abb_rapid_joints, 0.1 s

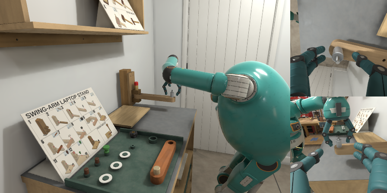R joints 49 56 -6 79 136 -92 18, 488 -229 177, -12 98 -17, 99 12 0, 70, tips 0 -44 145, 12 42 147, -12 43 147. L joints 113 18 -66 72 90 -99 -87, 475 -105 141, 1 1 -100, 96 26 2, 61, tips 0 40 146, 12 -38 147, -12 -38 147. Torso joints 438. Base. Camera 39 1124 510, 45 -85 -29, -89 -46 -3
T_ROB_R: MoveAbsJ [48.8,56.4,-5.6,79.4,136.3,-91.6,17.8], vmax, fine, tool0;
T_ROB_R: g_MoveTo 69.6;
T_ROB_R: Set_thumb [0.0,-44.1,145.2];
T_ROB_R: Set_index [11.5,42.4,146.8];
T_ROB_R: Set_middle [-11.5,42.8,146.5];
T_ROB_L: MoveAbsJ [113.4,18.3,-65.7,71.9,90.5,-99.4,-86.9], vmax, fine, tool0;
T_ROB_L: g_MoveTo 61.0;
T_ROB_L: Set_thumb [0.0,39.7,145.5];
T_ROB_L: Set_index [11.5,-38.5,146.9];
T_ROB_L: Set_middle [-11.5,-38.3,146.5];
Set_torso [437.9];
Set_base [0.0,0.0,0.0];

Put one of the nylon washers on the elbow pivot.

T_ROB_R: g_MoveTo 70.1;
T_ROB_R: Set_thumb [0.0,-44.3,145.2];
T_ROB_R: Set_index [11.5,42.7,146.8];
T_ROB_R: Set_middle [-11.5,43.2,146.4];
T_ROB_L: MoveAbsJ [115.1,18.6,-64.4,71.1,91.5,-101.1,-87.3], vmax, fine, tool0;
T_ROB_L: g_MoveTo 61.8;
T_ROB_L: Set_thumb [0.0,40.1,145.5];
T_ROB_L: Set_index [11.5,-38.9,146.9];
T_ROB_L: Set_middle [-11.5,-39.1,146.5];
Set_base [-0.2,-0.1,0.0];
